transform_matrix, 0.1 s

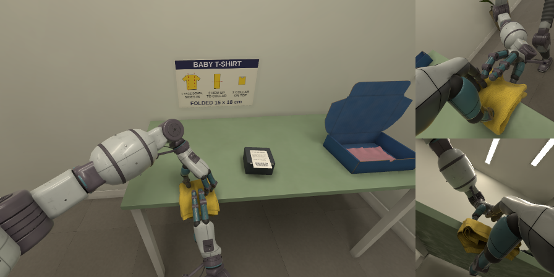R 655 -4 768, 99 13 -3, 3 0 100, 119, tips 22 -14 152, 30 130 154, 5 130 154. L 712 -7 808, 0 1 -100, 50 86 0, 56, tips 22 -20 153, 30 -96 154, 6 -96 154. Base. Head -5 35. Camera 232 -8 1382, 82 -7 -57, -9 -100 0
right matrix: -0.132 0.033 0.991 0.655 0.991 0.000 0.132 -0.004 0.004 0.999 -0.032 0.768; gripper: 0.119; thumb: 0.022 -0.014 0.152; index: 0.030 0.130 0.154; middle: 0.005 0.130 0.154
left matrix: -0.864 0.504 -0.004 0.712 0.504 0.864 0.007 -0.007 0.007 0.004 -1.000 0.808; gripper: 0.056; thumb: 0.022 -0.020 0.153; index: 0.030 -0.096 0.154; middle: 0.006 -0.096 0.154
base: 0.000 0.000 0.000
head: -0.088 0.609

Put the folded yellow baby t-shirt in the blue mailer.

right matrix: -0.132 0.035 0.991 0.664 0.991 0.002 0.132 -0.004 0.003 0.999 -0.035 0.772; thumb: 0.021 -0.014 0.151; index: 0.030 0.129 0.153
left matrix: -0.864 0.503 -0.004 0.712 0.503 0.864 0.009 -0.007 0.008 0.006 -1.000 0.807; gripper: 0.055; index: 0.030 -0.095 0.154
